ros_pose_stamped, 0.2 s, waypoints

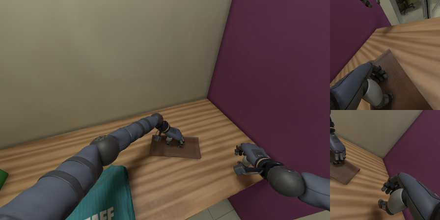R 420 -321 177, 26 -3 -97, 96 -13 26, 22, tips 15 28 124, 21 65 125, 4 65 125, -12 66 122, -28 68 110. L 586 -57 22, 0 0 -100, 7 100 0, 42, tips 15 -18 124, 21 -75 125, 4 -75 125, -13 -76 122, -27 -78 109. Base. Head 0 41. Camera 134 0 703, 75 0 -66, 0 -100 0
right_pose: {position: {x: 0.4197, y: -0.3207, z: 0.1774}, orientation: {x: 0.746, y: 0.653, z: 0.086, w: 0.099}}
right_gripper: {position: 0.0223}
right_thumb: {thumb_x: 0.0152, thumb_y: 0.0279, thumb_z: 0.1242}
right_index: {index_x: 0.0209, index_y: 0.0651, index_z: 0.1251}
right_middle: {middle_x: 0.0037, middle_y: 0.0653, middle_z: 0.1253}
right_ring: {ring_x: -0.0123, ring_y: 0.0658, ring_z: 0.1215}
right_little: {little_x: -0.0280, little_y: 0.0680, little_z: 0.1095}
left_pose: {position: {x: 0.5857, y: -0.0568, z: 0.0224}, orientation: {x: -0.036, y: -0.999, z: -0.002, w: 0.001}}
left_gripper: {position: 0.0421}
left_thumb: {thumb_x: 0.0152, thumb_y: -0.0182, thumb_z: 0.1242}
left_index: {index_x: 0.0210, index_y: -0.0754, index_z: 0.1251}
left_middle: {middle_x: 0.0041, middle_y: -0.0753, middle_z: 0.1251}
left_ring: {ring_x: -0.0127, ring_y: -0.0759, ring_z: 0.1219}
left_little: {little_x: -0.0275, little_y: -0.0778, little_z: 0.1093}
base: {forward: 0.0000, left: 0.0000, turn_left: 0.000}
head: {pan: 0.001, tilt: 0.721}

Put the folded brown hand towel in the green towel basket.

right_pose: {position: {x: 0.4198, y: -0.3206, z: 0.1775}, orientation: {x: 0.746, y: 0.653, z: 0.088, w: 0.100}}
right_gripper: {position: 0.0228}
right_thumb: {thumb_x: 0.0149, thumb_y: 0.0272, thumb_z: 0.1241}
right_index: {index_x: 0.0209, index_y: 0.0658, index_z: 0.1251}
right_ring: {ring_x: -0.0122, ring_y: 0.0656, ring_z: 0.1211}
right_little: {little_x: -0.0280, little_y: 0.0681, little_z: 0.1096}
left_pose: {position: {x: 0.5855, y: -0.0570, z: 0.0159}, orientation: {x: -0.032, y: -0.999, z: 0.002, w: 0.000}}
left_gripper: {position: 0.0420}
left_thumb: {thumb_x: 0.0153, thumb_y: -0.0181, thumb_z: 0.1242}
left_middle: {middle_x: 0.0041, middle_y: -0.0754, middle_z: 0.1251}
left_ring: {ring_x: -0.0127, ring_y: -0.0760, ring_z: 0.1219}
left_little: {little_x: -0.0274, little_y: -0.0776, little_z: 0.1092}
head: {pan: 0.002, tilt: 0.721}
